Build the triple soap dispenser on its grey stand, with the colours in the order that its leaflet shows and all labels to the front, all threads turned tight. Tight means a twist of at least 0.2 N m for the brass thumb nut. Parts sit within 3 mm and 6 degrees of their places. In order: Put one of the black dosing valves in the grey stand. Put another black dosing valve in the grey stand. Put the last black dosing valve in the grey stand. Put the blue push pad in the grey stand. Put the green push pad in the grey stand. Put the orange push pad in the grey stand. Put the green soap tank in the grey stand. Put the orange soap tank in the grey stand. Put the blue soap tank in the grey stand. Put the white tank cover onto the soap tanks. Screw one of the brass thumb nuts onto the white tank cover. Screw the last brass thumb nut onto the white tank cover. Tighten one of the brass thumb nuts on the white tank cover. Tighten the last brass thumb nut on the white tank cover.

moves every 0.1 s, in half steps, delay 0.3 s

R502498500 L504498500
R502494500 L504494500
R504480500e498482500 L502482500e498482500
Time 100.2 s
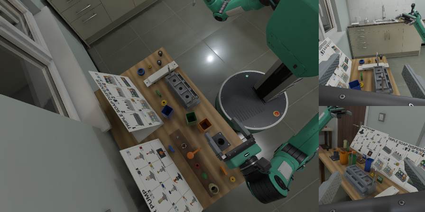C569 R502657434482507402408465515110e569726482 L526649272451507587585525547110e611714248

R504464500e500466498 L502466500e498466500
R504450500e498452500 L504450500e498452500
R504444500e494450504 L504444500e496450498
R502446500e494450504 L502446498e494450498
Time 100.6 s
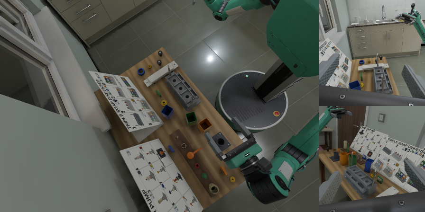C569 R502653434482507402407465515110e568722482 L526645272451507587585525547110e611711248

R502456500e498456500 L502456500e498456500
R502456498e498458498 L504456500e500458500
R504456498e498458498 L504458500e500458500
R504456500e500458500 L504458498e500458502
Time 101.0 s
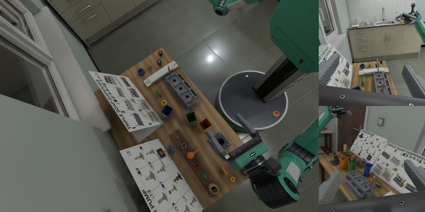C569 R502643434482507402407465514110e568712482 L526635272451507587585525547110e610701247

R504466500e506462496 L504466500e502464504
R502480500e506476496 L502480500e504476504
L502494500
hold
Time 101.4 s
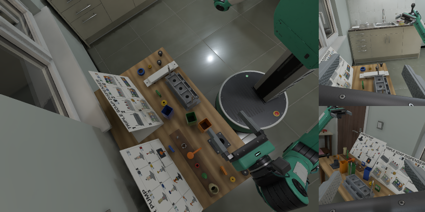C569 R502635434482507402407465515110e568704482 L526627272451507587585525547110e610692248

hold
hold
R496518496504510494460
R485540491507520485460
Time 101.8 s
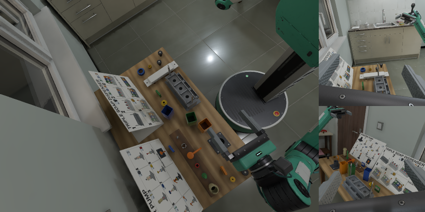C569 R502634434482507402407465515110e569703482 L526626272451507587585525547110e611691248

R479554488508528479460
R475558488510530479466
R473562488510532477500
R473564488510532477500
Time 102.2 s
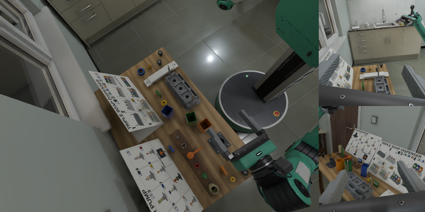C569 R499641432471513405407473525068e574705482 L526626272451507587585525547110e611691248

R475562488510532477500
R475560488510532477500e524506500
R475562488510532477500e518506499
R475562488510530479500e512502501
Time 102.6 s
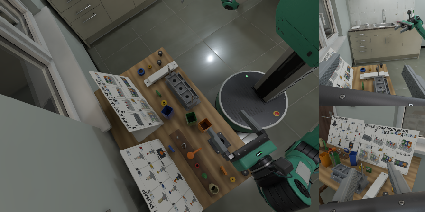C569 R493653430455524414411484542052e580707483 L526626272451507587585525547110e611691248

R475562488512530479500e506500504
R475562488512532477500e498500500
R473562488510532477500
R473560488510532477500
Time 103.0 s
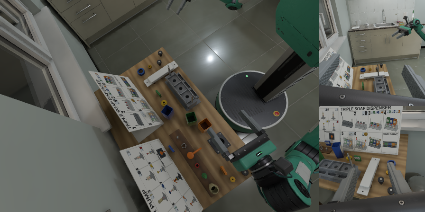C569 R487668427441541430422495562052e585708483 L526626272451507587585525547110e611691248

R475560488510532477500
R475562488510532477500
R475562490510532477500
R475562490510532477500e466508471
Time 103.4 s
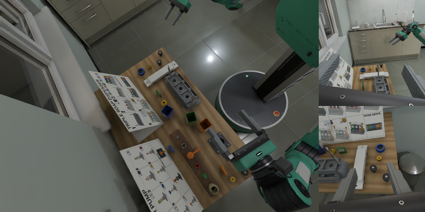C569 R480682424435556448438502579052e583708482 L526626272450507587585525547110e611691248

R475562488512532477500e461510463
R475560488510530477500
R473560488510530479500
R473562488510532479500
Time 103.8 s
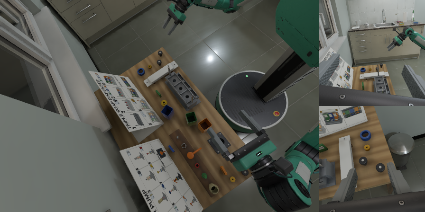C569 R474695422436570468459504591052e577710476 L526626272450507587585525547110e611691248

R475562488510532477500e450492476
R475562490510530477500e446474500
R479566494509524481500e453468516
R486566497507518487500e467472519
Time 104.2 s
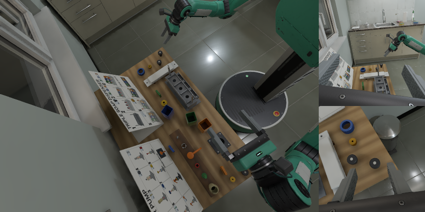C569 R468709419443581487481503598052e568710469 L526626272450507587585525547110e611691248

R496542498504510494500e483482513
hold
R502498500
hold
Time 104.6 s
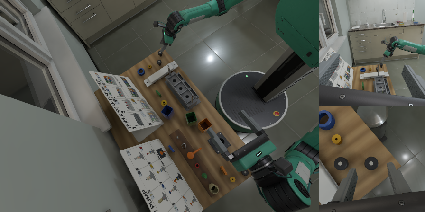C569 R465722418451587499495498600052e561705473 L526626272451507587585525547110e611691248

R500502500
R492518497e492494503
R484538495e485486509
R480542496e486490503
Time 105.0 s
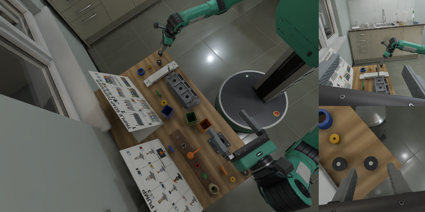C569 R464722418451587498495499600052e561704473 L526626272450507587585525547110e611691248

R482538497498500500500
R486528499
R490522501
R496512500
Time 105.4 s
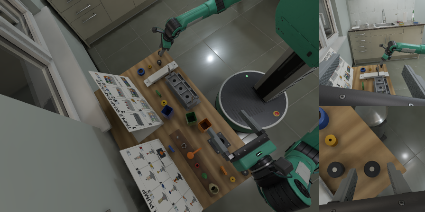C569 R460730417451587498495499600052e559703474 L526626272450507587585525547110e611691248

hold
hold
hold
hold
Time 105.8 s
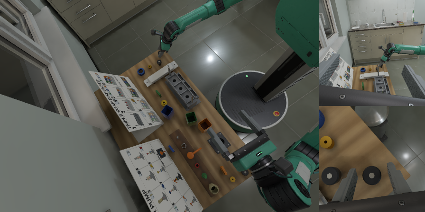C569 R459734417451587498495499600052e559703473 L526626272451507587585525547110e611691248

hold
R504494500
hold
R502496500
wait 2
R502498500500500500460
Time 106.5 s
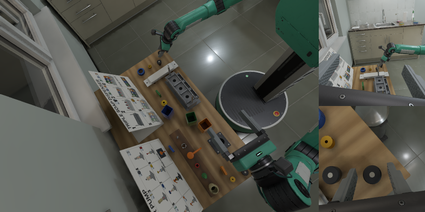C569 R459733417451587498495499600052e559703473 L526626272451507587585525547110e611691248

R502498500500500500460
R502498500500500500460
R502498500500500500490
R511486493500498500490
R531464482500494500490
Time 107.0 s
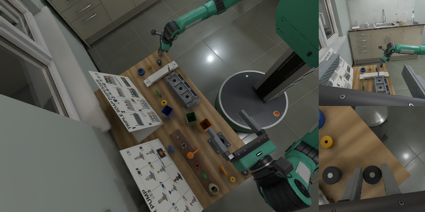C569 R459733417451587498495499600030e559703473 L526626272451507587585525547110e611691248

R554450468500488500500
R573448456500484500500
R584452447500482500500
R588454445500480500500e510506501
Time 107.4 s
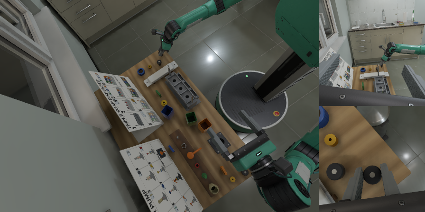C569 R463729414451587496492499600030e560703475 L526626272451507587585525547110e611691248

R592454443502478498500e508508495
R592454441500480498500
R589454439500480498500e486490499
R585456439500480500500e468476507
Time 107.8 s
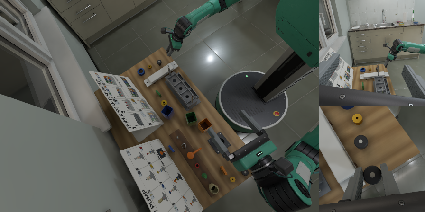C569 R480719404452587490479499598030e562703476 L526626272451507587585525547110e611691248

R571460430500478500500e448468496
R543468412500476498500e427472470
R502482404500478498500e421478444
R464498405500482498500
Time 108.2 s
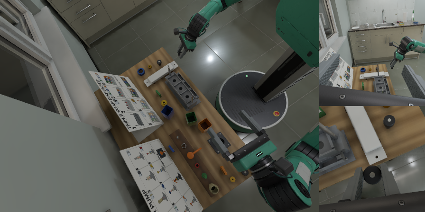C569 R498710391454587484465499594030e557700477 L526626272451507587585525547110e611691248

R439510411500486498500
R429514417498488500500
R434520429498490502500
R450526448500492502500
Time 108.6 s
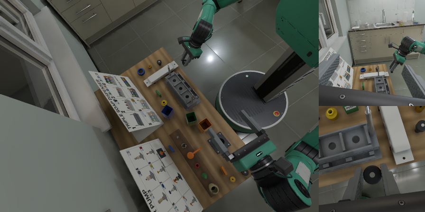C569 R496708372458588478452499587030e543698463 L526626272450507587585525547110e611691248

R467522466500494500500
R485510485
hold
hold
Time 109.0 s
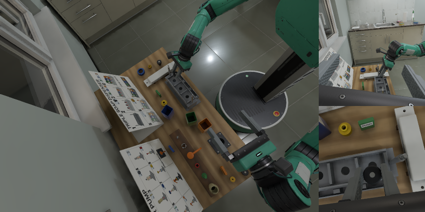C569 R484713358459588475446499584030e538698452 L526626272451507587585525547110e611691248

hold
hold
hold
R500500502
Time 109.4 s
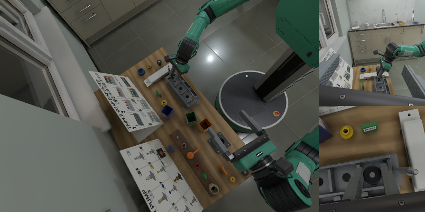C569 R483713357460588475445499584030e538698452 L526626272450507587585525547110e611691248

hold
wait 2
R500510502498500502500
R500520504
R502526504
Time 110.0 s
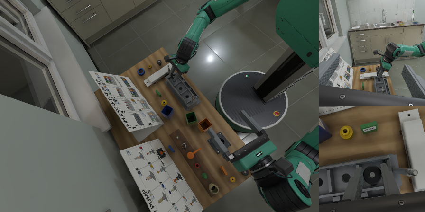C569 R483714357460588475445499584030e538698452 L526626272451507587585525547110e611691248

R502526502
R502526502
R502524502
R502520502
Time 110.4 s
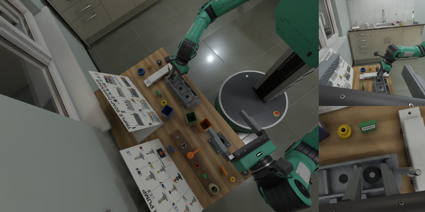C569 R483718358459587474445499584030e540700454 L526626272451507587585525547110e611691248

R500514500
R500508500
hold
hold
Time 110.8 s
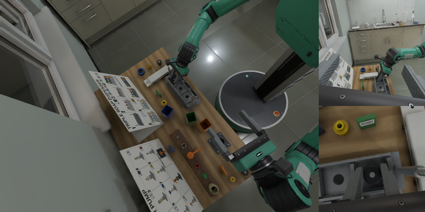C569 R483723358459587474445499584030e542701454 L526626272451507587585525547110e611691248

hold
R502498502500500500510
R502498502500500500505
hold
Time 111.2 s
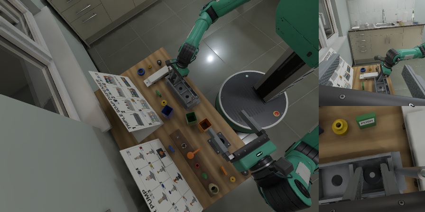C569 R482724358459587474445499584030e542701454 L526626272451507587585525547110e611691248

hold
R513482509
R532452520
R551440536500504502500
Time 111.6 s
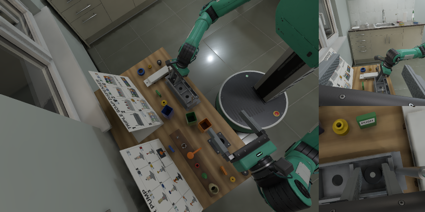C569 R482724358459587474445499584035e542701454 L526626272451507587585525547110e611691248

R562454553500508502500
R545476565500516500500
R502490572500526498500e523498536
R459498569500536498500
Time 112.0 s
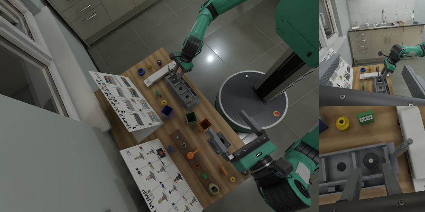C569 R491715365457587475448499585035e544699461 L526626272451507587585525547110e611691248

R439504567500540500500
R431504564500540500500
R429504564500540500500e485482509
R431504564500540500500e475472512
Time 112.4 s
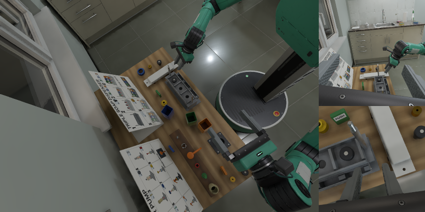C569 R486714379453587485469500595035e547698467 L526626272450507587585525547110e611691248

R429506566500540500500e477474508
R436516557500536500500e479472508
R449530544500528502500e484480505
R470530528500518502500
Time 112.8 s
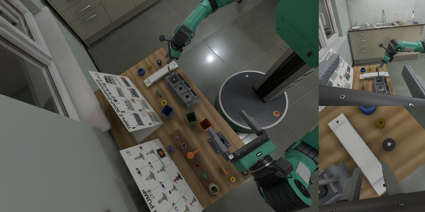C569 R471716392452588498497500600035e544694470 L526626272450507587585525547110e611691248

R489516513
hold
hold
hold
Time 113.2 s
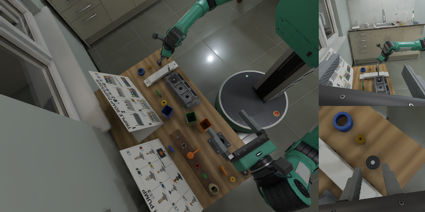C569 R463721399452587505512500599035e542692471 L526626272451507587585525547110e611691248

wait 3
L502498500496498504500
L498496498493496509500
L496494496489492513500e505494490
L494494494485490515500e511492485
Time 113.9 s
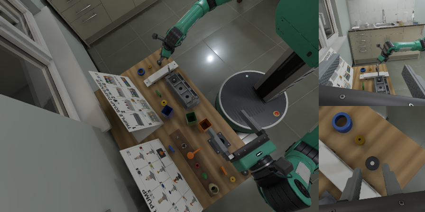C569 R463721399451587505511500599035e542692471 L526626272450507587585525547110e611691248

L491494493481488520500e515490481
L485494489476486526500e517488481
L481494483470480530500e520486476
L474492474464474533500e524484472
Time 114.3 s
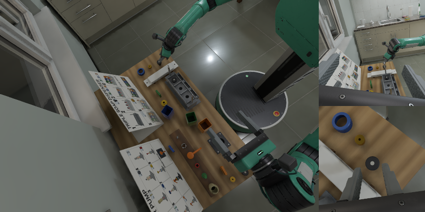C569 R463721399451587505511500599035e542692471 L524625271445510583579537549110e613690245

L469492464459466535500e526484472
L464490453457462536500e526484472
L465488445458460531500e524486476
L467482436460458531500e522486478
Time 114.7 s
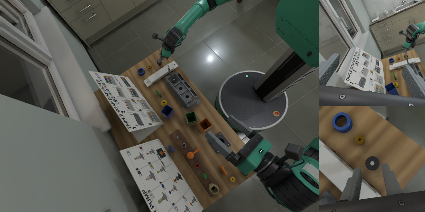C569 R463721399452587505511500599035e542692471 L519624267430514570560564548110e618686239

L471476432460456531500e523488482
L478468429459456533500e523488482
L489460433457458536500e523490484
L497450434453458538500e523490484
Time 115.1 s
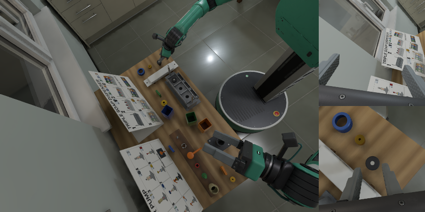C569 R463721399451587505511500599035e542692471 L511622254410512542529588537110e624683234

L508442443449460538500e523488484
L516434455443462541500e525488484
L528428470437464543500e525488484
L535424489433468543500e525488484
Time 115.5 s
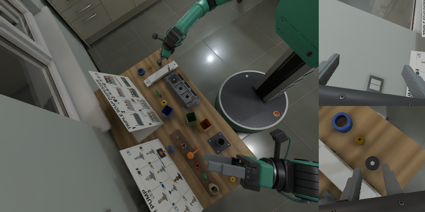C569 R463721399451587505511500599035e542692471 L508613240401496511497600509110e629681230

L543424511429472542500e525486484
L549430532423476542500e527484486
L552440554419482541500e529484486
L552456574417486539500e527484486
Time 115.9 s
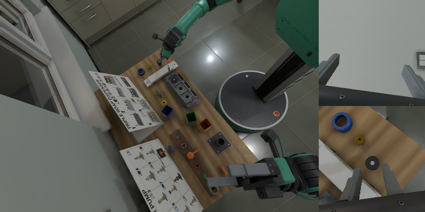C569 R463721399451587505511500599035e542692471 L514598235406466496471587460110e635678226

L551476592413488535500
L549500606408492531500
L547522613406496528500e529480486
L543548613406500524500
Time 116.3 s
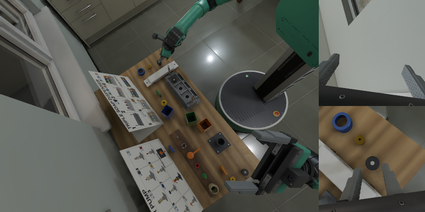C569 R463721399451587505511500599035e542692471 L524587247419443512460538416110e641674223

L537576609403502520500e529480488
L534598600403504516500e529478488
L531618582404504510500e527480490
L529634564404506504500e527480490
